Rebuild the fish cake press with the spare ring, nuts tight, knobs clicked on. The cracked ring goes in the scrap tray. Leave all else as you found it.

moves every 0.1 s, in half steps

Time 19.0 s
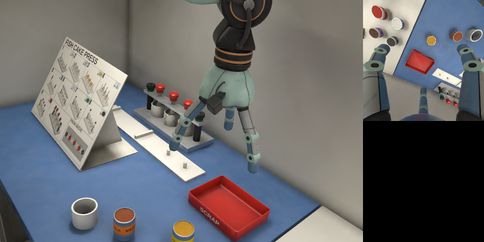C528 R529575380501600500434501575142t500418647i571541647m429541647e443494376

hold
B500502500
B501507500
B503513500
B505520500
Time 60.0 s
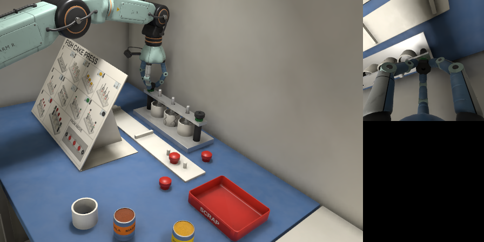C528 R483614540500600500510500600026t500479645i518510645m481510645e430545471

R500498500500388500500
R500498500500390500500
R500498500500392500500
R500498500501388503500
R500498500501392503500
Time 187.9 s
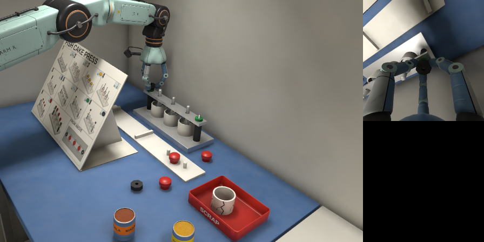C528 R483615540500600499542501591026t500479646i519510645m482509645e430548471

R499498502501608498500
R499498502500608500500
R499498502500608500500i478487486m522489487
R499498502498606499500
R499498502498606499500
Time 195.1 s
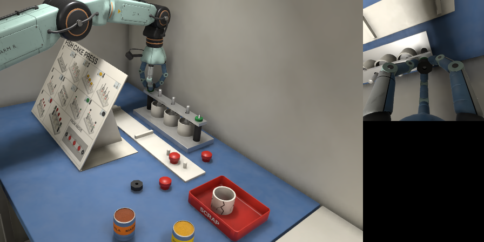C528 R484615540500600500506500600025t500480645i523507646m485509644e431547471

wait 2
Rt501528483i457490470m526475476
Rt501518491i471490484m517484488
Rt500503499i494499499m503497499
R497496501t500498500i501501500m499501500
Rt500497500i502502500m497501500
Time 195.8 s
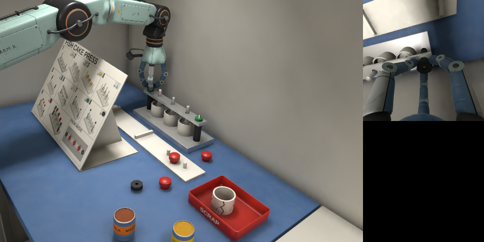C528 R484615540500600500504500600029t500477646i524507647m483511646e431547471

R498496499t500493500i505505500m492504500
R498490499t500483500i511511499m483508500
R500478500t500484500i509510500m484509501
R501454498t500491500i506507500m490506501
R503434486i501503500
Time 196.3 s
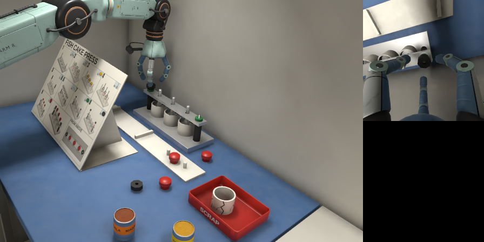C528 R484607539500600500504500600061t500461646i533518646m467519646e430546471

R512422460500498500500
R519430432500496500500
R525456407500496500500
R530484389499494502500
R531498387499494502500
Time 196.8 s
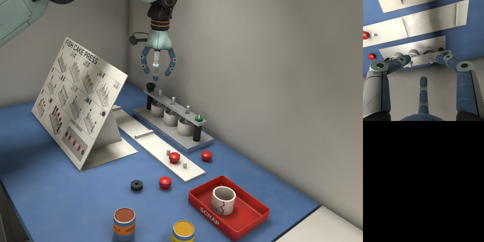C528 R490596516500600501500499600060t500462646i533519646m467519646e430522457

R533504388498494499500
R533506388498494499500
R532506385500494500500
R532504385500496500500
R532504385498496499500
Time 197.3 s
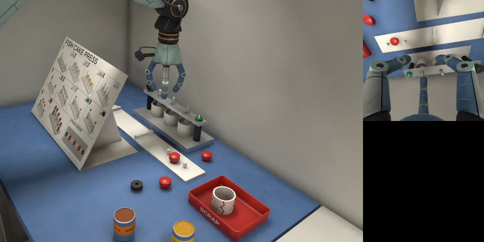C528 R498597488500600501496499600060t500462646i533519646m467519646e430508440

R531506387497494501500
R522508388499494502500
R508508385500494500500
R489508385498494499500
R470510388498494499500
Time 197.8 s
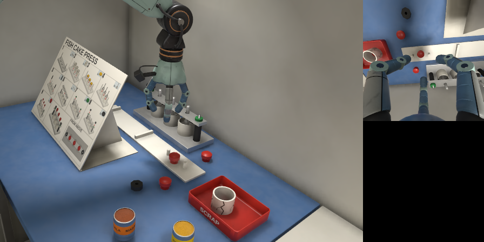C528 R501599453500600501489499599060t500462646i533519646m467519646e428500426

R455516393
R446524400497496501500
R446540411497494501500
R455566430
R468592450500498500500
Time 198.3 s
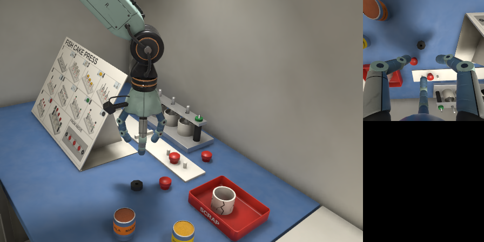C528 R487612429500600500485500599060t500462646i533519646m467519646e422493416

R486604477
R495602491
R498580499
R498552499498500499500
R500526500
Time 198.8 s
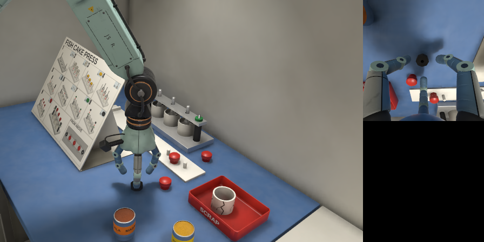C528 R486634427500600500485500599060t500462646i533519646m467519646e434501418

hold
hold
hold
hold
R501518498t500509500i492496500m508495500
R504534495t500511500i490494500m510494500
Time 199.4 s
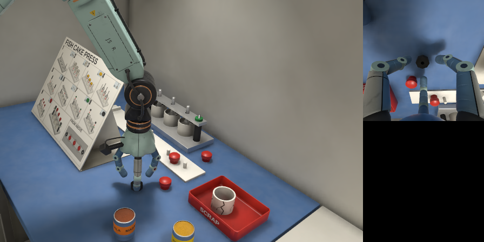C528 R486637427500600500485500599053t500466646i530517646m470518647e435503418

R504532495t500511500i490494500m510494500
R501520498t500511500i490494500m510494500
R500508500t500501500i499499500m501499500
Rt500504499i494497498m506496498
R500500500t500504500i496498500m504497500
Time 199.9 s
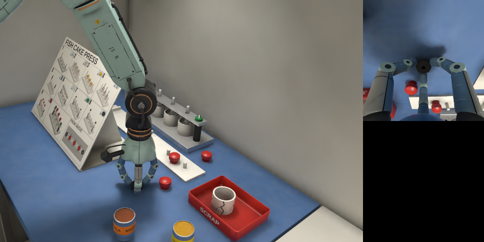C528 R487640426500600500485500599031t500476646i520511646m480512646e438506419

R501498503500498500500t500504500i496498500m504498500
R508480512500490500500t500499500i499500500m501500500
R517462526500480500500t500503498i494496497m506497497
R535450553500462500500t500508496i489493494m511493494
R551446577502446501500t500510496i488493493m513493493
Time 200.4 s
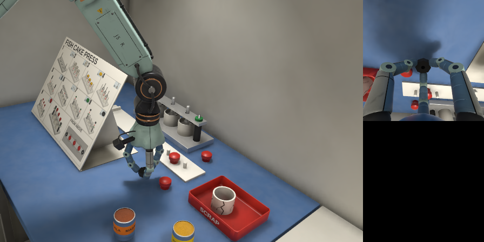C528 R492632435500600500464500593028t500477646i519510646m481510646e436504421

R559446589502438501500i488494494m512493494
R558446591500436500500i489494495
R557448588500436500500m511494495
R557450588502436501500i490494495
R560448591502436501500
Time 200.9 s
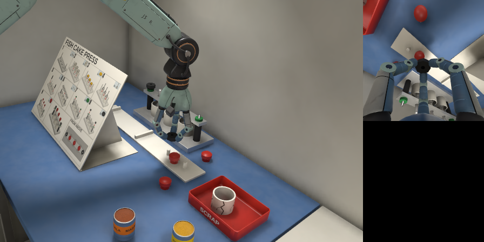C528 R507618457500600500420500560027t500477646i518510645m482510645e439510430

R560448591503436499500
R558450591503436499500
R559454589503438499500
R553468578501446498500
R547484569501452498500
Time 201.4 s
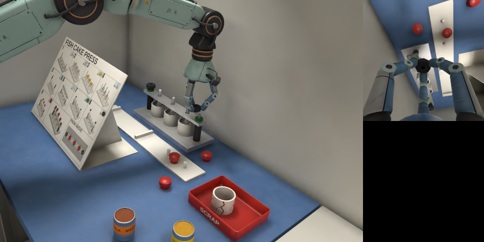C528 R524605483500600499400500501027t500477646i518510645m482510645e447529441

R535504553502464501500
R522528531502478501500
R512534513501490498500
R505518504
R500504500
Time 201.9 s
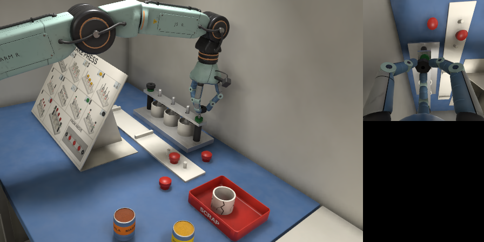C528 R528609489500600500401500486027t500477646i518510645m482510645e452546446

R500500500502500501500i490493495
hold
hold
hold
R498502499
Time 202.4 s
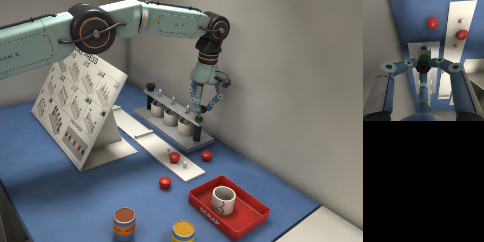C528 R528609489500600500401500486027t500477646i518510645m482510645e453546445

R496504498
R494506498
R496508498m510493495
R498510499
R500510500
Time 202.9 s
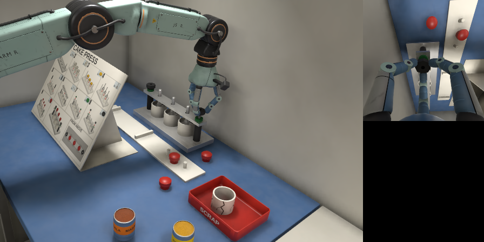C528 R527611489500600500401500486027t500477646i518510645m482510645e452543445

R500510500
R500510500
R500508500
hold
R500502500
hold
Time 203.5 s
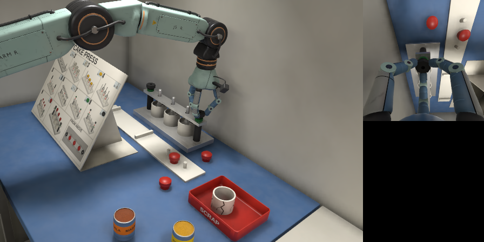C528 R527613489500600500401500486027t500477646i518510645m481510646e452543445

hold
R500500500498546499500t500512495i488491493m513491493
R500500500498594499500t500518491i481487488m521487487
R500500500500608500500i479486487
R500500500500612500500t500518491
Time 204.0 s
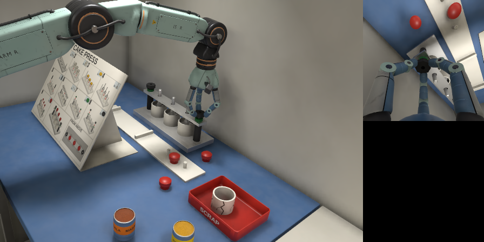C528 R527613489501600500413500549026t500478645i518510645m482510645e452543445

R500500500499612502500t500518491m520486487
R500500500499612502500
R501500498498612499500
R499500497498612499500
R498500499500610500500
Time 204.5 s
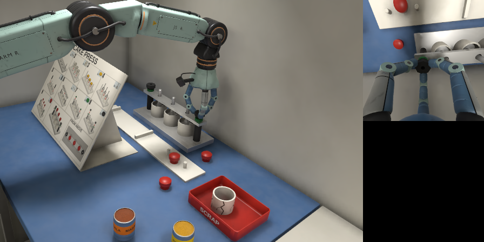C528 R527613489500600500501500600026t500478645i518510645m482510645e452544445

R498500499500612500500
R498500499500610500500
R498500499500610500500
R496500498499612502500
R496500498499610502500
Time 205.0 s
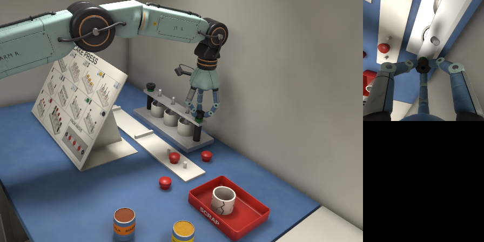C528 R528614489500600500582500557026t500478645i518510645m482511645e452544445

R498500499498610499500
R496500500498612499500
R496500500500610500500
R497500501500602500500
R497500501500564500500
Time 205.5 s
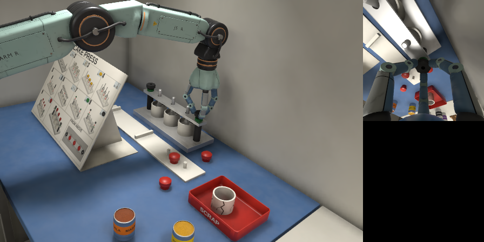C528 R527614488500600500589500453026t500478645i518510645m482511645e452544445

R497500501500522500500
Rm520484487
hold
Rt500513494i485489491m516488491
R497500503500496500500t500505499i495496498m506496498
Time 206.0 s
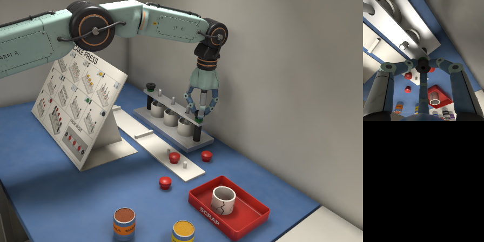C528 R528614488500600500586500450026t500478645i518510645m482511645e452544445

R497500503500494500500t500499500i501500500m499501500
R497500503500488500500t500497500i503501500m498502500
R497502501500476500500t500495500i504502500m496502500
R497500501500442500500t500492500i507503500m493503500
R500500500502406501500t500495501i508503501m493503501
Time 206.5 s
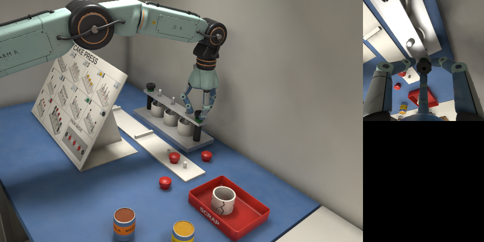C528 R527614489501600500598499482040t500471645i523514646m476514646e452543445

R500500500502392501500t500497501i506502501m495502501
R500500500500392500500t500499501i502501501
R500498500500390500500
R500500500500390500500
R500500500500392500500
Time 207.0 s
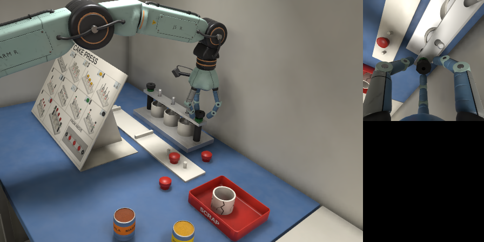C528 R527614489501600500565500576046t500470647i527516647m473515647e452543445

R500500500500392500500
R500500500499390502500
R500500500499388502500
R500500500502388501500
R500502500502392501500
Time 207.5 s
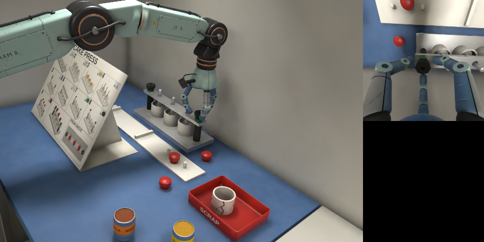C528 R527613489500600500466500594046t500470647i527516647m473515647e452544445

R500500500500390500500
R500500500500392500500
R500500500502392501500
R500500500502388501500
R500500500500392500500
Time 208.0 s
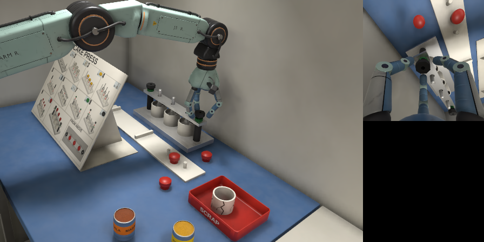C528 R527613489500600500402500518046t500470647i527516647m473515647e452544445

R500500500500398500500
R500502500500436500500
hold
R500500500500496500500
hold
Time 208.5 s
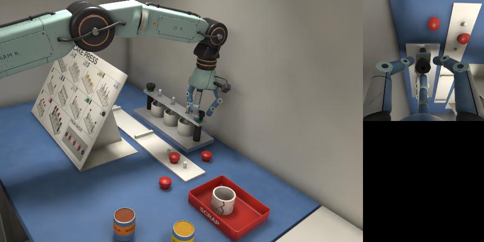C528 R527614489500600499402500479046t500470647i527516647m473515647e452544445

hold
R500500500500502500500t500506500i495497500m506497500
R500500500500504500500t500512500i490494500m511494500
R500500500500512500500t500509500i492495500m508496500
R500500500500524500500t500505498i492495497m508496497
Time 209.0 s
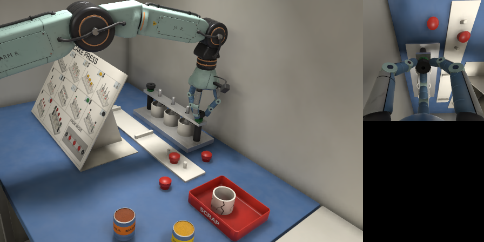C528 R527614489500600500401500486030t500477647i520511647m480512647e452544445

R500500500500558500500t500511494i486492492m514492491
R500500500500592500500t500517491i480489488m520487487
R500498500500608500500t500514494i484491491m516489491
R500498500498610499500t500516493i482490490m518488490
R498498499498610499500t500517492i480489488m520487488
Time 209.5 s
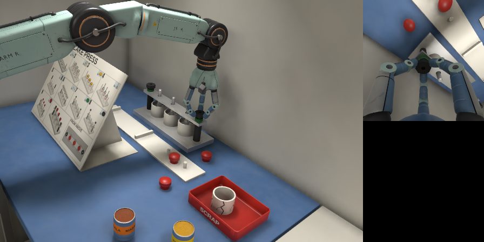C528 R527614489500600500427500568027t500478646i518510645m482511645e452545445

R499498497498612499500t500518491i479488487m521486487
R499498497500612500500
R498498499500610500500
R498496499500610500500
R498496499498610499500
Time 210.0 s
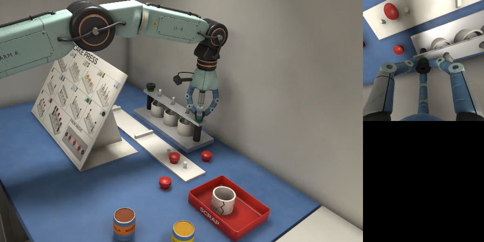C528 R527614489500600500523500597026t500478645i518511645m482510645e452544445

R498498499498612499500
R496498498500610500500
R496496498500610500500
R497496501500610500500
R497496501500610500500
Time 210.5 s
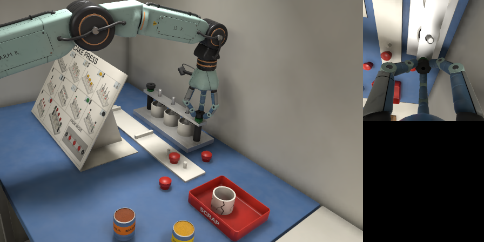C528 R527614489501600500596499529026t500479645i518511645m481510645e452544445

R497496501500612500500
R497498501500612500500
R497496501500604500500
R497496501500562500500i480486488
R497496501500520500500
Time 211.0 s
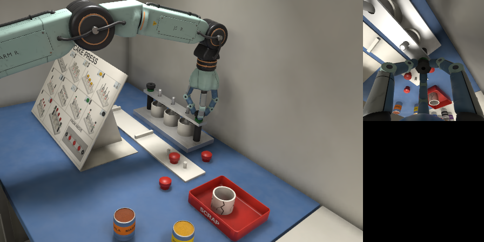C528 R527614488500600500587500451026t500479645i518511645m482510645e452544445

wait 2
Rt500513494i484490491m516489491
R499496502500496500500t500505498i494496497m506496497
R499496502500488500500t500499500i501500500m499500500
R499498502500474500500t500497500i503501500m497502500
R499498502500442500500t500495500i504502500m496502500
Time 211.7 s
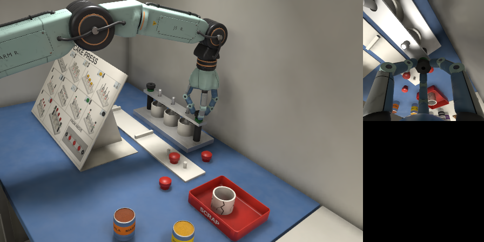C528 R527614489501600500591499458031t500477646i519512646m479511646e452544445

R499498502502408501500t500492500i507503500m494504500
R500500500501392503500t500494501i507503501
R501502498499392502500i505502501
R500502500500390500500i502501501
R500500500502390501500
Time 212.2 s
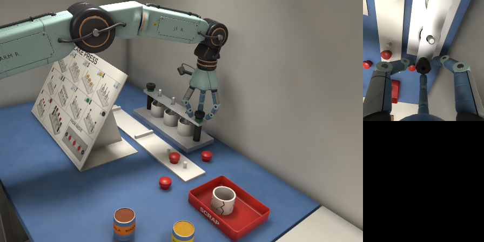C528 R527614489500600500591500541045t500469646i527515646m474515646e452545445

R498500499502388501500
R500500500500392500500
R500498500500390500500
R500502500502392501500
R500500500502390501500
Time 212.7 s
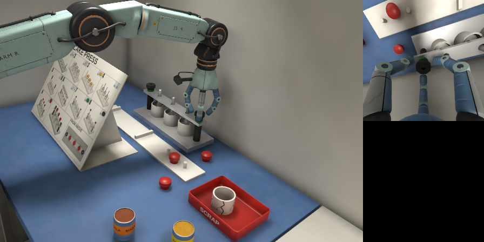C528 R527614489500600500499500600046t500469647i527515647m473515646e452545445

R500500500500388500500
R500500500500390500500
R500500500502392501500
R500500500502390501500
R500500500501390498500
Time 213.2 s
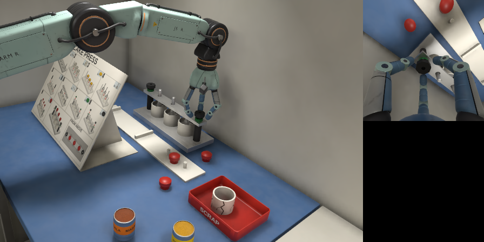C528 R527614489500600500412500548046t500469647i527515647m473515646e452545445

R500500500501390498500
R500498500500400500500
R500500500500436500500
hold
R500500500500496500500
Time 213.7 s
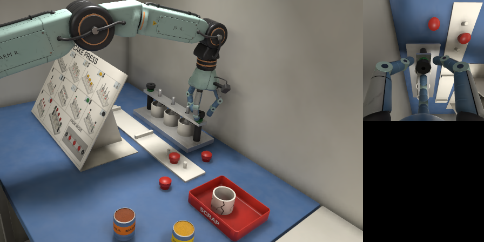C528 R527614489501600500402500480046t500469647i527515647m473515646e452544445

hold
R500500500
Rt500506500i495497500m504498501
R500500500500502500500t500512500i489494500m509495501
R500500500500504500500m510495500
